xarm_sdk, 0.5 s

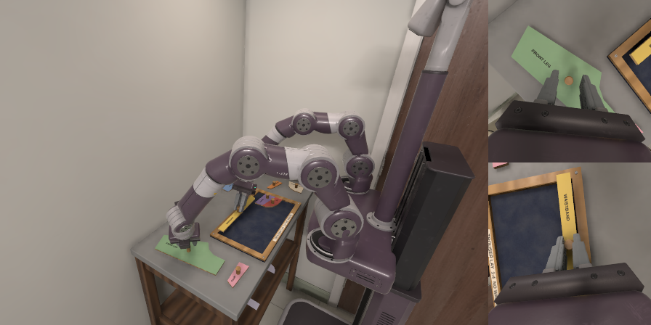R 460 42 54, -4 51 -86, 100 5 -1, 16. L 511 308 52, 31 -37 -88, -76 -65 0, 40. Base. Camera 24 760 691, 45 -78 -44, -86 -51 3
right.set_servo_cartesian([460.4, 42.1, 54.0, -179.4, -30.6, 92.8])
right.set_gripper_position(145)
left.set_servo_cartesian([511.4, 307.6, 51.9, 179.9, -28.8, -49.3])
left.set_gripper_position(364)
base.move(0.0, 0.0, 0.0)

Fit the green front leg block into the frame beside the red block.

right.set_servo_cartesian([460.5, 43.3, 44.6, -179.6, -30.9, 93.2])
right.set_gripper_position(0)
left.set_servo_cartesian([511.3, 307.3, 52.1, 179.9, -28.7, -49.3])
base.move(-0.1, 0.1, 0.0)
